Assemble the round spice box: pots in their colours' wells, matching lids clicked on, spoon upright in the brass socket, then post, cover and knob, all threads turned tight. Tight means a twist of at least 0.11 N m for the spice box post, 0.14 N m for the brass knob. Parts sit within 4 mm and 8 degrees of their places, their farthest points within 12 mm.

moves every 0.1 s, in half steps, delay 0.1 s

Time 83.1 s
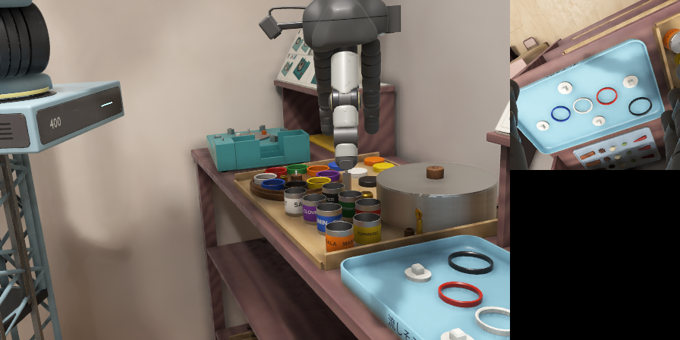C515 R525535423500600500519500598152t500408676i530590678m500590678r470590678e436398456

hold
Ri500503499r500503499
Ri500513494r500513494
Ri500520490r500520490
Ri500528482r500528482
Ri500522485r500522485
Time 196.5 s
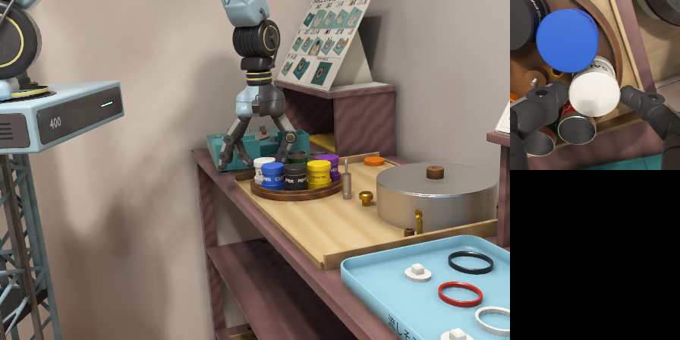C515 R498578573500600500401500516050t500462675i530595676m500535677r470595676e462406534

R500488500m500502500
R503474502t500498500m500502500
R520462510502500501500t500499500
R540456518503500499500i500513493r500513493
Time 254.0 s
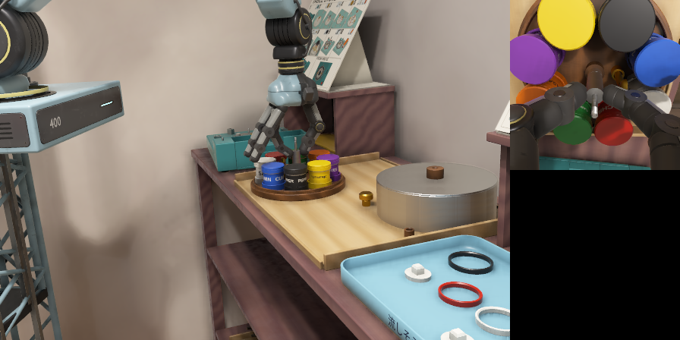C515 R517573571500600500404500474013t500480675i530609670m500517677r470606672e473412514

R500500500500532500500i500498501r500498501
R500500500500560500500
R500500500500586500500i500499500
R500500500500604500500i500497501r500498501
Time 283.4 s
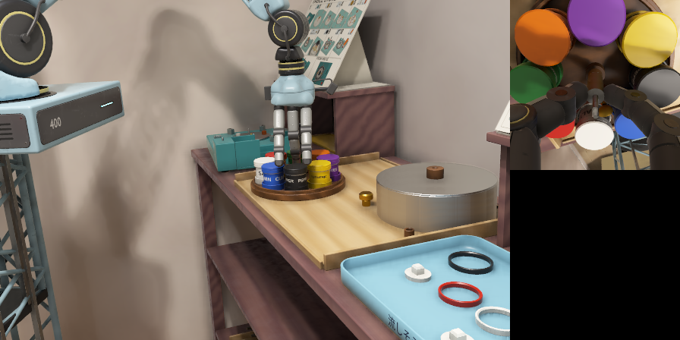C515 R517574571501600500486500401013t500481675i530611668m500517678r470609669e441418583

R500498500500514500500i500492505r500497502
R500498500500528500500i500492505r500495503
R500498500500536500500i500493504e491512522
R500498500500538500500
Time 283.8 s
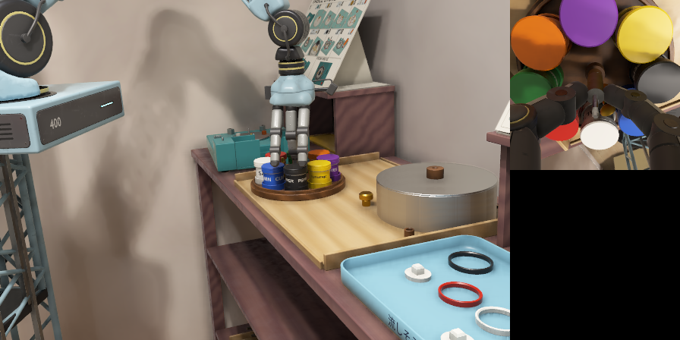C515 R517574571501600500473500404013t500481676i530601674m500517678r470605672e440419585

R500498500500540500500
R500498500500540500500r500498501
R500498500501540498500
R498498499501538498500
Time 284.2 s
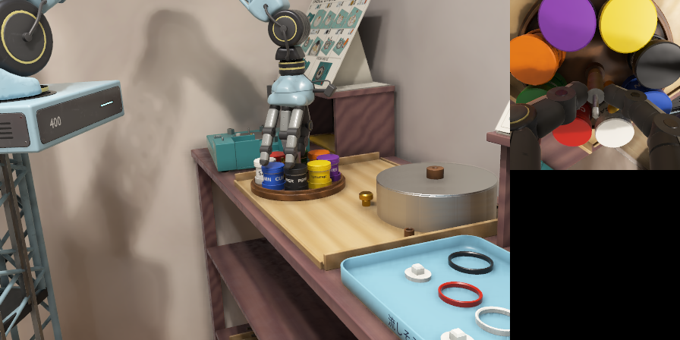C515 R517574571500600499448500415013t500481675i530598676m500518678r470603673e438421589

R500498500502540501500r500498501
R500498500500540500500e490516520
R500500500500494500500
hold
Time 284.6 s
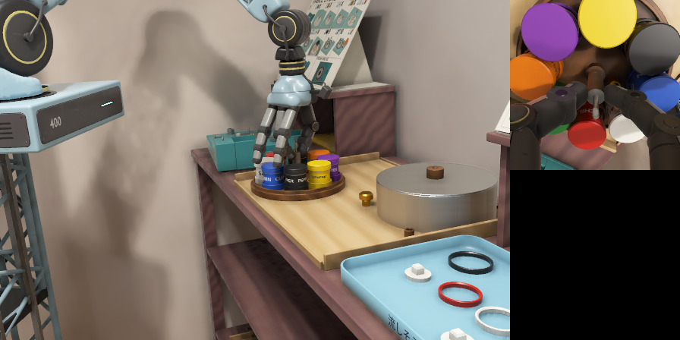C515 R517574571501600500428500431013t500481676i530597676m500518678r470601674e437424592

hold
hold
Rr500498501
Rt500519491m500469485
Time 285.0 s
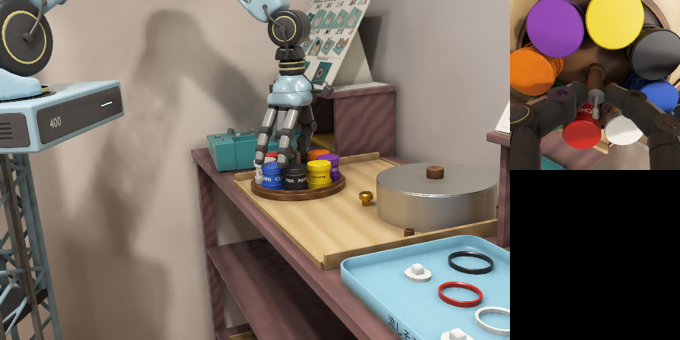C515 R517574571501600500436500423013t500481676i530597676m500518678r470601674e437423591

R497500501500508500500t500523489m500464481
R496500500500516500500
Rr500499500
Rm500464481
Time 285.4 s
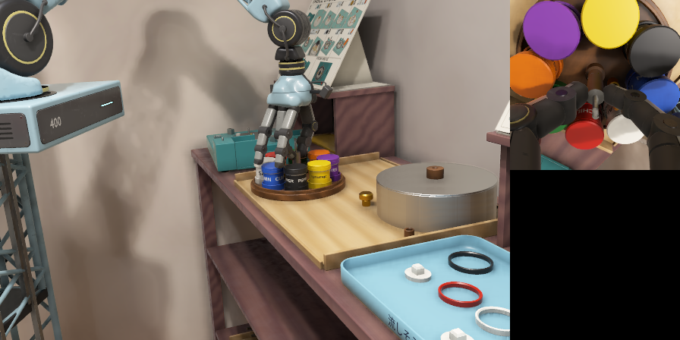C515 R517574571501600500431500428012t500481675i530597676m500517678r470599675e437423591

hold
Rr500498501
Rt500518492m500472487
R497498501502498501500t500506498m500490497r500499500
R497498501502494501500t500499500m500500501r500501499
Rm500501500
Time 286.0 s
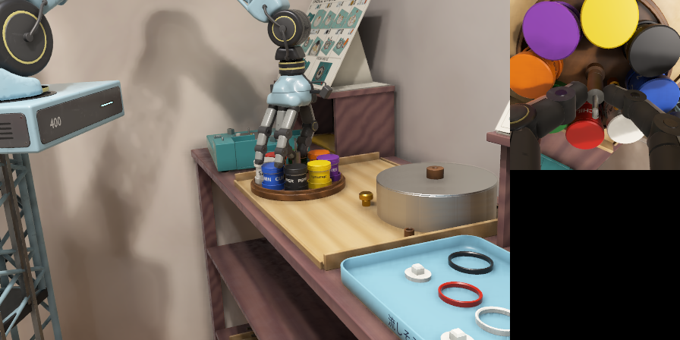C515 R517574571500600500431500427014t500481676i530597676m500518678r470596676e437423591

hold
Rt500500499m500501499r500501500
Rt500498499m500502499
Rt500494499i500509495m500505499r500509496
Rt500494500i500516491m500505500r500516490
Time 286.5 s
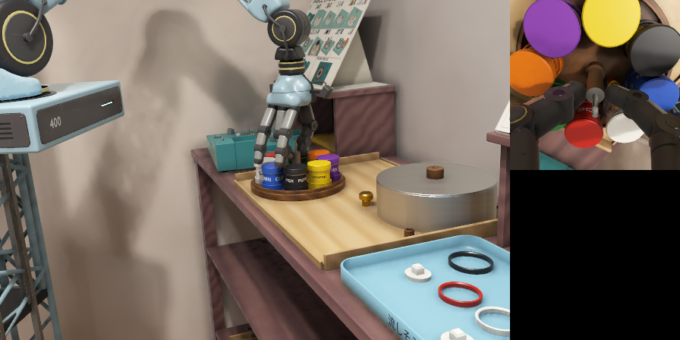C515 R517574571500600500433500426018t500478676i530597676m500520678r470599675e437423591

Ri500516490m500503500r500519487
R502496497500498500500t500498501i500514490r500517488
R507488493500494500500r500512491
R514482485500488500500i500508494r500507494
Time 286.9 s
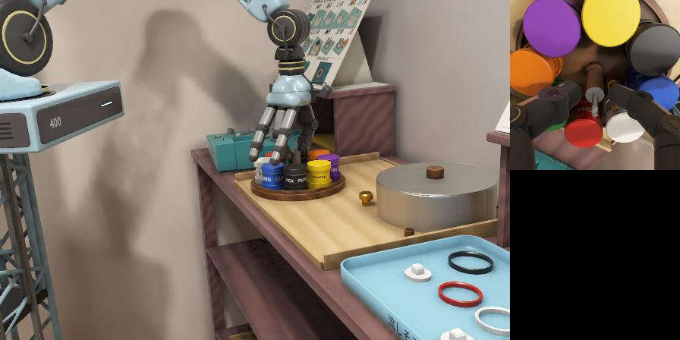C515 R517573571500600500433500426027t500473676i530612667m500524678r470617663e437423591

R525478476500478500500t500501500
R536478466500470500500t500497500i500507495m500504501r500502498
R543480458500464500500t500494500i500505496m500507501
R545484455500462500500t500490500i500505496m500510500
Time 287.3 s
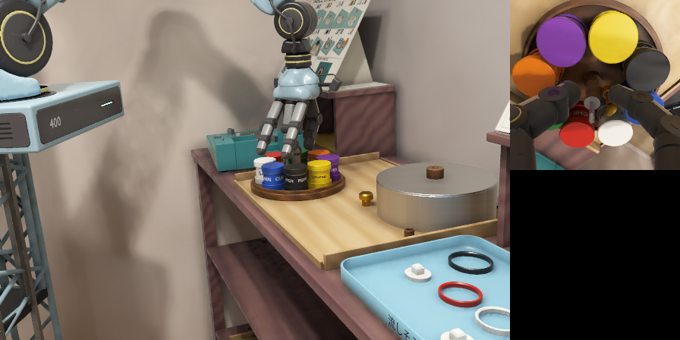C515 R522569566500600500444500417028t500473676i530619662m500524678r470624658e440420586

R547484456500460500500i500505496m500508500
R548486454500460500500i500504496
R548488454501460498500
R546490453501460498500e537500464
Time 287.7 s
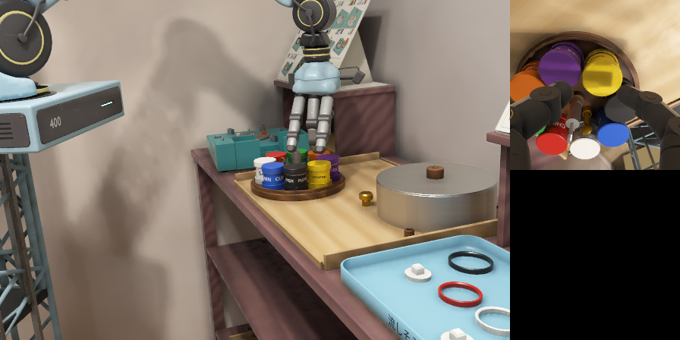C515 R531566557500600500470500405046t500464676i530623659m500534678r470625657e448419578

R547490456500460500500e536502466
R546492458500462500500e537504464
R547492456500462500500
R546492453501460498500
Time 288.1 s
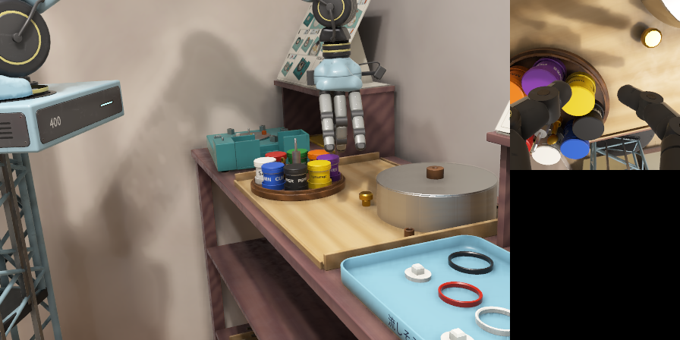C515 R541564549500600500498500400048t500463676i530625657m500534678r470625657e456419570

R547494456501460498500
R548494454498462499500
R548494454498462499500
R545496455500460500500
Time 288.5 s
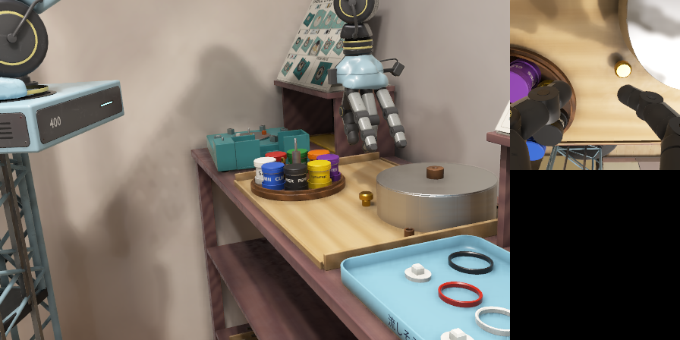C515 R551563539500600500526500403048t500463676i530625657m500534678r470625657e464420562

R545496455500460500500
R548498454500460500500
R547498456501460498500
R548498454501462498500
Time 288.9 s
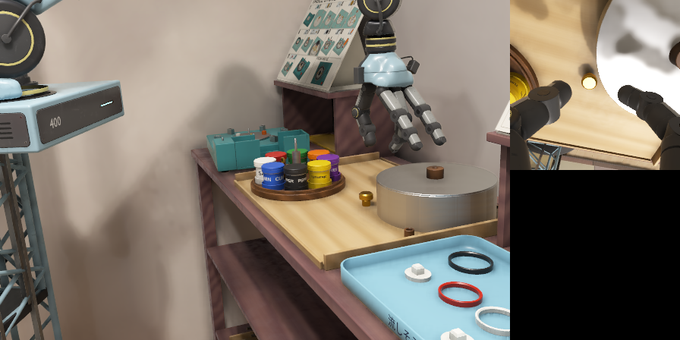C515 R560562530500600500552500415048t500463676i530625657m500534678r470625657e471422553

R546498453501462498500e532518461
R547502456500460500500
R547506456500460500500
R545506455500462500500
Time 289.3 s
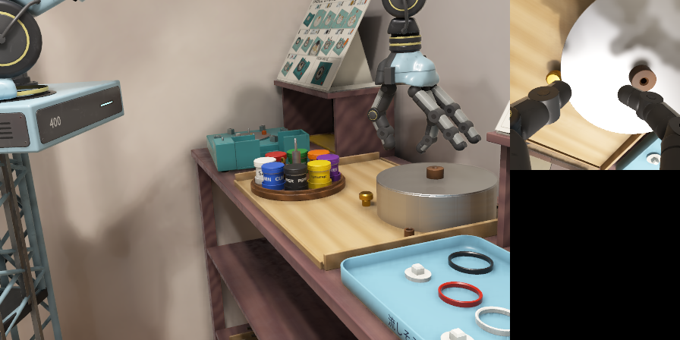C515 R570562521500600500574500433048t500463676i530625657m500534678r470625657e478426544

R540508459501466498500
R535512468501470498500
R526514478501478498500
R514514485498488499500
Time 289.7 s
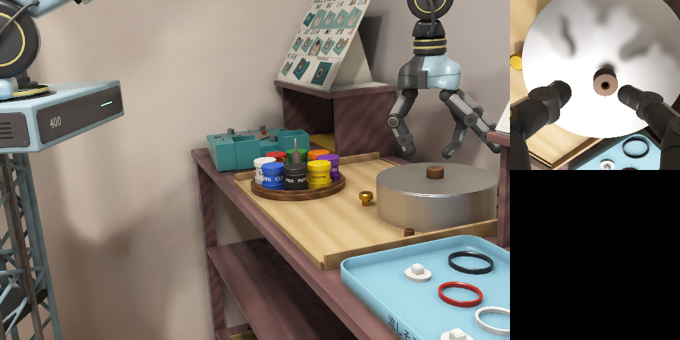C515 R578564514500600500587500451048t500463676i530625657m500534678r470625657e484431536

hold
hold
R500498500
hold
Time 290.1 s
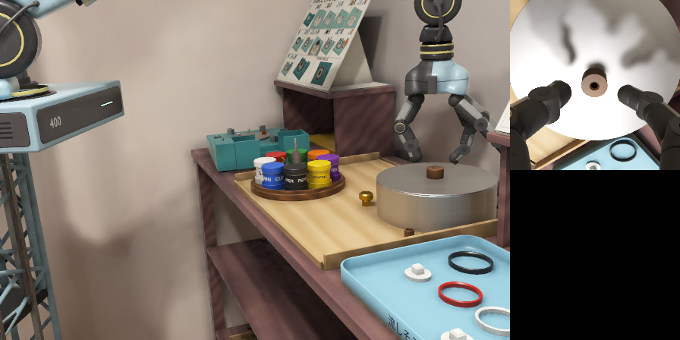C515 R580566512500600500591500459048t500463676i530625657m500534678r470625657e486433534

hold
R500512500
R499526497
R499532497
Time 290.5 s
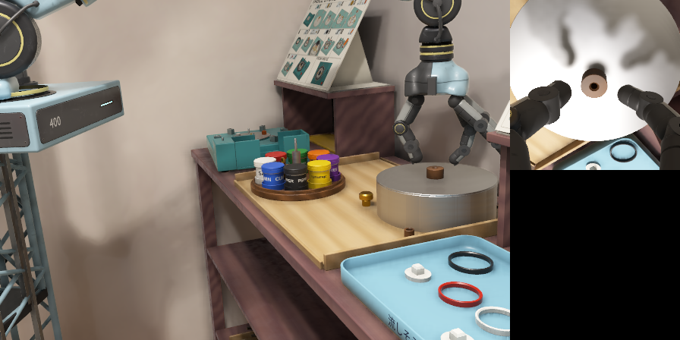C515 R580567511501600500591499458048t500463676i530625657m500534678r470625657e486433534

R501526498t500502500m500498500
R500516500t500506500m500494500
R500510500t500509500m500491500
Rt500511500m500489500
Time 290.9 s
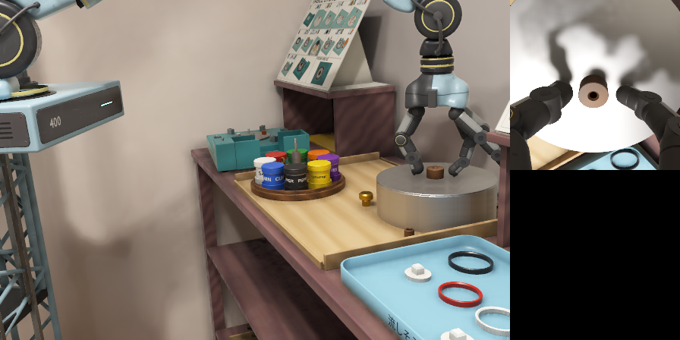C515 R581572511501600500591499458042t500466676i530625657m500531678r470625657e488436534

Rt500501500m500498500
Rt500506498i500497502m500491497r500497503
Rt500512496i500493506m500483494r500493506
Rt500519493i500493506m500473489
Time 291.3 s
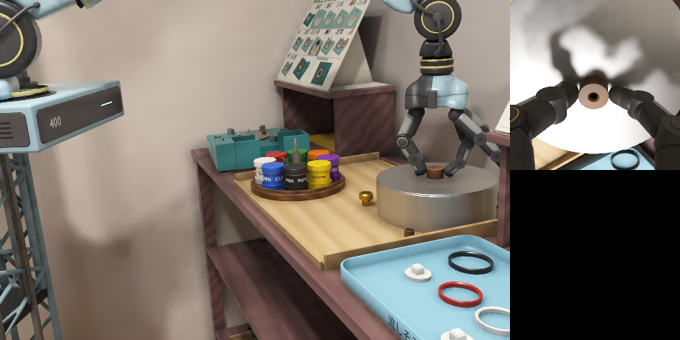C515 R580573511501600500591499458029t500472676i530623658m500524677r470624658e488437534

Rt500519493i500492506m500474489r500492506
R500496500t500519493i500492506m500473489r500492506
R499488502i500492506r500492506
R496476502502498501500i500492505r500492505
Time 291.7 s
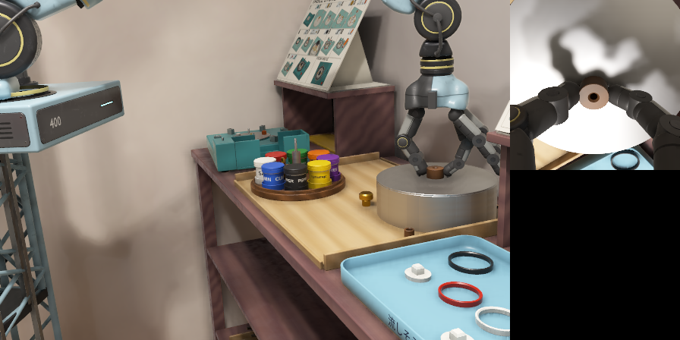C515 R581572511501600500591499458025t500473675i530614665m500522677r470614665e488437534

R489458510500494500500i500492505r500492505
R478440519500490500500i500492505r500492505
R460428537500482500500i500492505r500492505
R446424549500476500500i500492504r500492505
